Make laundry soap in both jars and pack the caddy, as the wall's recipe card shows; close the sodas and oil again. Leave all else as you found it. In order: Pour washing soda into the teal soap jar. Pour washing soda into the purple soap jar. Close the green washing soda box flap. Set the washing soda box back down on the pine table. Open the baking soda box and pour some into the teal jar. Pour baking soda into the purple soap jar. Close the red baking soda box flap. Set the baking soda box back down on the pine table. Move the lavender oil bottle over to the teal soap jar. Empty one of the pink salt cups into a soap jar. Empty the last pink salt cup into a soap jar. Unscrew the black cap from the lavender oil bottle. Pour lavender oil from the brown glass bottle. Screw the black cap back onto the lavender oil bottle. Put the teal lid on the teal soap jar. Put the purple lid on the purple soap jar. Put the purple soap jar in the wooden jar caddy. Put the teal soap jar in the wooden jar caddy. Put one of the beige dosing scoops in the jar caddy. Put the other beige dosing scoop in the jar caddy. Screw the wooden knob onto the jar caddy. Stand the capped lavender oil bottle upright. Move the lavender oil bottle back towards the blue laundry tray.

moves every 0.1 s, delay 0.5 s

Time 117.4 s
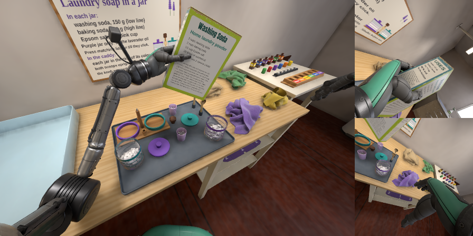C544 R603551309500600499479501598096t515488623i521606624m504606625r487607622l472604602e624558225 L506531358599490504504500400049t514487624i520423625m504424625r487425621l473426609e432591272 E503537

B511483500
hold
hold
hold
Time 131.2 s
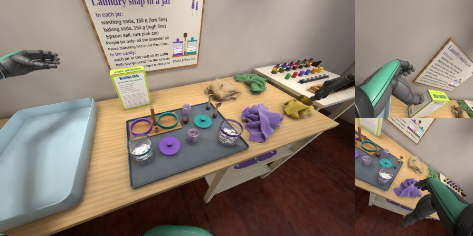C544 R603551309500600499479501598096t515488623i521606624m504606625r487607622l472604602e622558227 L377543378583527548547511412074t515498624i521408625m503409625r487408622l472406608e388564263 E503537

B484522544
B489516531
L504499501 B494509517
hold
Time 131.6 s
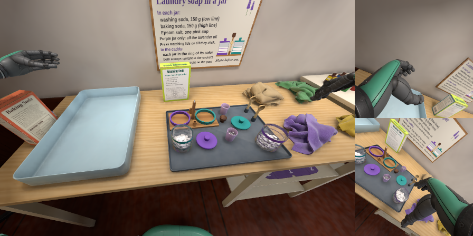C544 R603551309501600499479501598096t515488623i521606624m504606625r487607622l472604602e622558227 L377543378584527548547511412074t515498624i521408625m503409625r487408622l472406608e389564265 E503537

hold
hold
hold
hold
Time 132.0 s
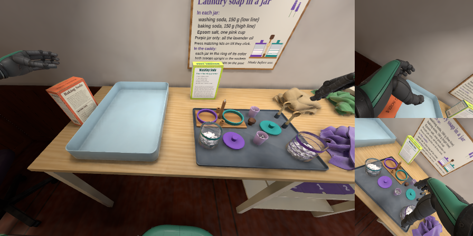C544 R603550309501600500479501598096t515488623i521606624m504606625r487607622l472604602e624558226 L377543379584527548547512412074t515498624i521408625m503409625r487408622l472406608e391565268 E503537

L497500493499494500500t500502500i500499500m501498500r500498499l500499499
L497500486497488500500t500507500i500493500m501492500r500492499l500494497
L497499477494480500500e496527464
L496499469493474501500m500495500e498528459
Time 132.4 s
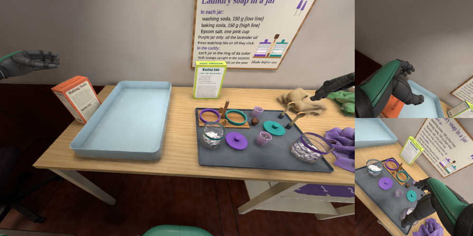C544 R603551309500600499479501598096t515488623i521606624m504606625r487607622l472604602e623558225 L377543378583527548547512412074t515498624i521408625m503409625r487408622l472406608e391565268 E503537

L495504466493471501500e501525459
L495510468493471501500e506523466
L495525474494476500500
L496541481495482500500l499497499
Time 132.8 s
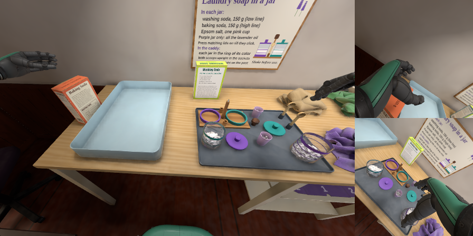C544 R603551309500600499479501598096t515488623i521606624m504606625r487607622l472604602e624558225 L375544375577529557558508419084t515502624i521404625m504404625r487403621l473406607e389572258 E503537

L497550487496486500500
L498552490497489500500
L499543492498493500500
L499529494498495500500
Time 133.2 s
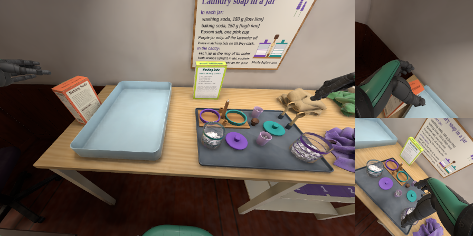C544 R603551309500600500479500598096t515488623i521606624m504606625r487607622l472604602e624558225 L371547362545537581587503450089t515505624i521402625m504401625r487401621l473404606e392583243 E503537

L499515497
hold
L500501500
hold
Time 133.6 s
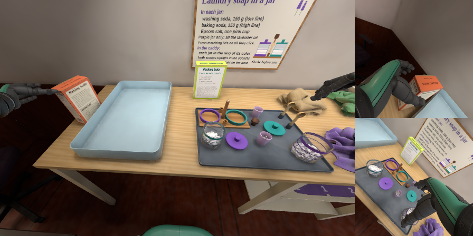C544 R603551309500600499479501598096t515488623i521606624m504606625r487607622l472604602e624558225 L369568356529541587595500468089t515505624i521402625m504401625r487401621l472401605e402593236 E503537

L500500500t500497500i500502500m500502500r501503500l500501500
L500501503t500496500m500501500r501505500l500504502
L499503508500501500500t500487501i500506501m500504500e496497503
L499507515500502500500t500498500i500503500m500504500l500498499e495496508
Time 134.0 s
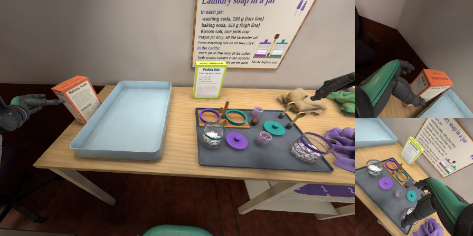C544 R603551309500600500479501598096t515488623i521606624m504606625r487607622l472604602e624558225 L369573355526542587596500471089t515505624i521402625m504401625r487401621l472401605e404595235 E503537

L500511520500502500500t500501500l500501500e497496512
L502514523500502500500
L504516524
L506518522
L507518520
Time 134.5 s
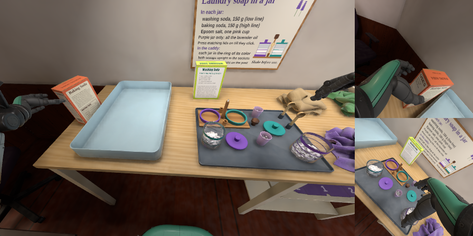C544 R603551309500600500479501598096t515488623i521606624m504606625r487607622l472604602e624558225 L369575359527542586595500470076t515496625i521407626m504405625r488405621l472404606e403594237 E503537

L506515518
L505511514
L503508509
L502505505
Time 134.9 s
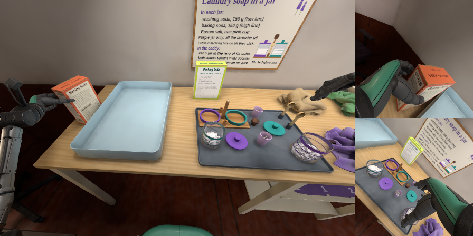C544 R603551309500600500479501598096t515488623i521606624m504606625r487607622l472604602e624558225 L370582369529542586595500468079t515500624i521406625m504406625r488405621l473408608e404593243 E503537

L501502502
L500500501
hold
hold
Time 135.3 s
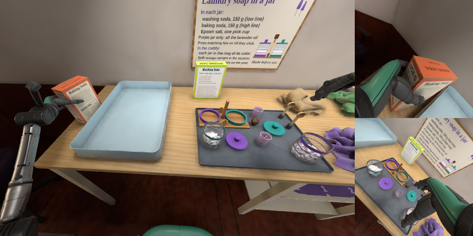C544 R603551309500600500479501598096t515488623i521606624m504606625r487607622l472604602e624558225 L373587375529542586595500468079t515500624i521406625m504406625r488405621l473408608e407594248 E503537

Lt500498500i500502500m500502500r500503500l499503501
Lt500495500i500505500m500505500r500506500l500506501
Lt500495500i500506500m500505500r500506500l500505501
Lt500501500i500506500m500505500r500506500l499497499
Lt500502500i500506500m500505500r500506500l499494498
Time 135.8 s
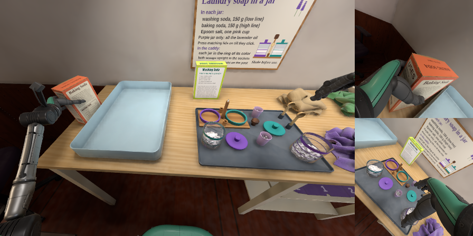C544 R603551309500600500479501598096t515488623i521606624m504606625r487607622l472604602e624558225 L373588376529542586595500468079t515500624i521406625m504406625r488405621l473408608e408594249 E503537

Li500505500m500505500r500506500
Li500505500m500505500r500505500
Li500505500m500505500r499505500
Li500505500m500505500r499505500
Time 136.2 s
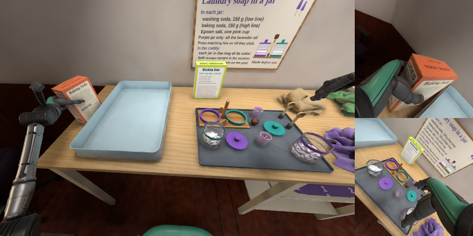C544 R603551309500600500479501598096t515488623i521606624m504606625r487607622l472604602e624558225 L373588376529542586595500468070t515497624i521413625m504411625r488412621l473415610e408594249 E503537

Li500505500m500505500r500505500
Li500505500m500505500r500505500
Li500505500m500505500r500500501
Li500499500m500505500r500499500
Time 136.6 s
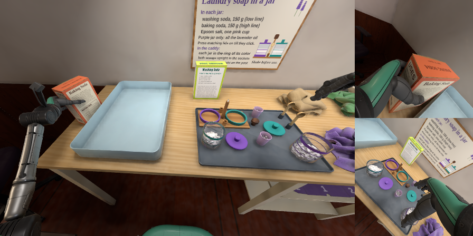C544 R603551309500600500479501598096t515488623i521606624m504606625r487607622l472604602e624558225 L373588376529542586595500468066t515499624i521419625m504418625r488419621l473413610e408594249 E503537

Lt501494501i500501500m499500500r500501500
Lt501482500i500507499m500502499l499497499
Lt502471498i500514497m500506498r500503500l499498499
Lt502468497i499516497m500509498r500504499
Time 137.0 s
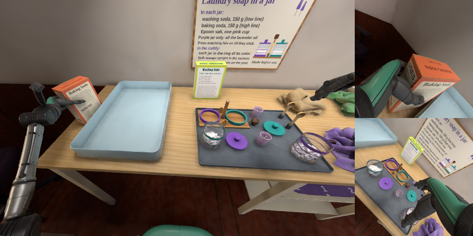C544 R603551309500600500479501598096t515488623i521606624m504606625r487607622l472604602e624558225 L373588376529542586595500468061t514500624i521424625m504424625r487423622l473413610e408594249 E503537

Lt501468496i499518496m500511497r500505499
hold
Lt501468496
hold
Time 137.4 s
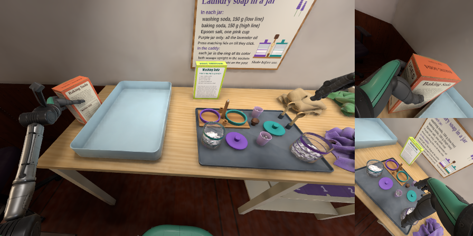C544 R603551309500600500479500598096t515488623i521606624m504606625r487607622l472604602e624558225 L373588376529542586595500468056t515495624i521425625m504424625r487423622l473413610e408594249 E503537

hold
L500493500
L500483500
L499470501
L499463500
L501459498e489489508
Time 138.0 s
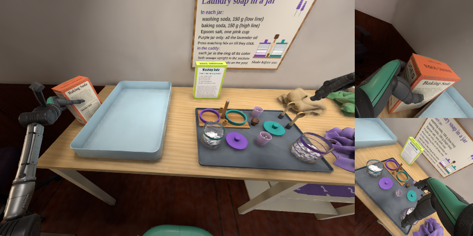C544 R603551309500600500479500598096t515488623i521606624m504606625r487607622l472604602e624558225 L373588376529542586595500468055t515495624i521426625m504425625r487424621l473414610e407594249 E503537

L501460498
L500465499
L500473500
L500483500
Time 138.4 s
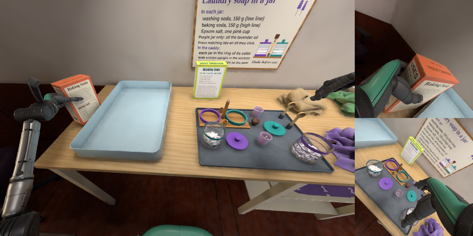C545 R603551309500600499479501598096t515488623i521606624m504606625r487607622l472604602e624558225 L373581376529543586595500468054t512495624i520426625m504425625r487424621l473414610e406592251 E503537

Lt505468496m501509498
hold
hold
hold
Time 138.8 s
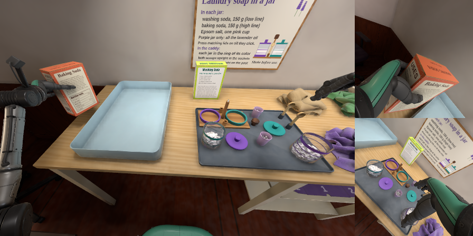C544 R603551309500600499479501598096t515488623i521606624m504606625r487607622l472604602e624558225 L373566376529543586595500468054t513495624i520426625m504425625r487424621l473414610e402587255 E503537

hold
L501497498
hold
L501497499
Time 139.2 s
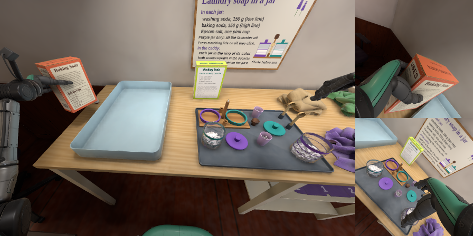C544 R603551309500600499479501598096t515488623i521606624m504606625r487607622l472604602e624558225 L373563376529543586595500468055t513495624i520426625m504425625r487424621l473414610e402587255 E503537

hold
hold
L501491498
L501483498
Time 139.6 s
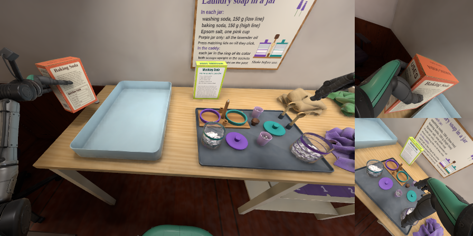C544 R603551309500600499479501598096t515488623i521606624m504606625r487607622l472604602e624558225 L373563376529543586595500468055t513495624i520426625m504425625r487424621l473414610e402587255 E503537

L500472499
L500466499
L500469499t506468496
L501479499
